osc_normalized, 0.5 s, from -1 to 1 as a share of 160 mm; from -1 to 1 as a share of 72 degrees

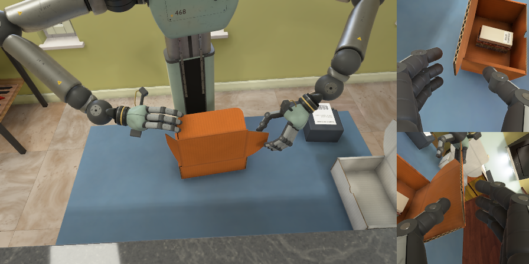R 431 -147 255, 35 93 -15, 49 -5 87, 34, tips 0 -27 145, 23 25 147, 0 25 146, -23 25 146. L 489 127 166, 7 -76 -64, -100 -9 0, 55, tips 0 37 145, 23 -35 147, 0 -35 146, -23 -36 147. Base. Camera 977 -178 858, -63 11 -77, 24 97 -6

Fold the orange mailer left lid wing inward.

[0.024, 0.078, -0.008, 0.000, 0.000, 0.000, 0.71, 0.000, 0.046, 0.000, 0.000, -0.054, -0.006, 0.000, -0.046, 0.000, 0.000, -0.046, 0.000, 0.000, 0.000, 0.001, 0.000, 0.000, 0.000, 0.12, 0.000, 0.000, 0.000, 0.000, 0.000, 0.000, 0.000, 0.000, 0.000, 0.000, 0.000, 0.000, 0.000, 0.000, 0.000]
